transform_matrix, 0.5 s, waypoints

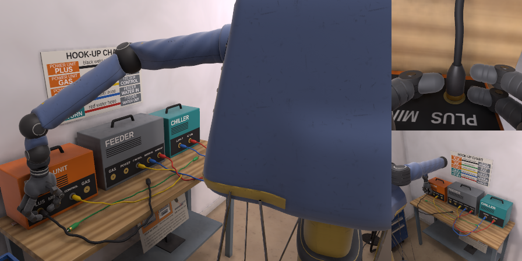R 850 60 55, 15 -3 -99, 22 98 0, 29, tips 0 -27 159, 15 25 161, -15 24 161. Base. Camera -77 784 719, 36 -88 -31, -93 -38 -1
matrix: -0.966 0.216 0.146 0.850 0.214 0.976 -0.029 0.060 -0.148 0.003 -0.989 0.055; gripper: 0.029; thumb: 0.000 -0.027 0.159; index: 0.015 0.025 0.161; middle: -0.015 0.024 0.161
base: 0.000 0.000 0.000

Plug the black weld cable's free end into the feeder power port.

matrix: -0.946 0.264 0.186 0.818 0.268 0.963 -0.006 0.033 -0.181 0.044 -0.983 0.083; gripper: 0.028; thumb: 0.000 -0.026 0.159; index: 0.015 0.024 0.160; middle: -0.015 0.025 0.160
base: 0.000 0.000 -0.001
